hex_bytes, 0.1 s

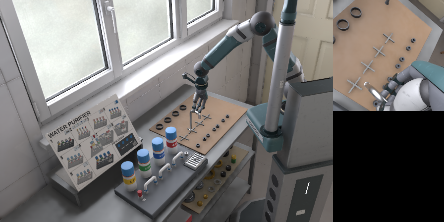R 89 957 1367, -43 80 -42, 57 60 56, 7, tips 16 37 125, 22 59 125, 4 59 126. Base. Camera 1166, -4 57 82, 100 6 0

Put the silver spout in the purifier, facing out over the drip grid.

74973E8988057F57DAFFF800800800800800800800800800800800800
